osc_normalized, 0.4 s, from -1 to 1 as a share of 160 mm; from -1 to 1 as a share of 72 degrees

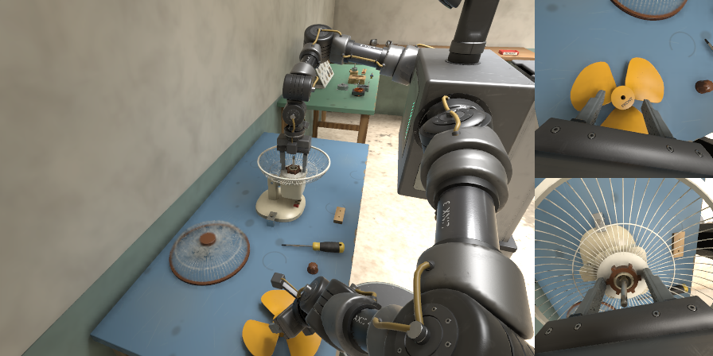R 457 -65 185, 0 0 -100, -100 -8 0, 66. L 332 415 60, 46 -24 -86, -47 -88 0, 64. Base. Camera 206 800 728, 32 -77 -55, -93 -36 -3

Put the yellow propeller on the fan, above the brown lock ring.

[0.002, 0.003, -0.004, -0.002, -0.004, 0.586, -0.19, 0.056, -0.029, -0.118, 0.000, 0.000, 0.000, -0.17, 0.000, 0.000, 0.000]
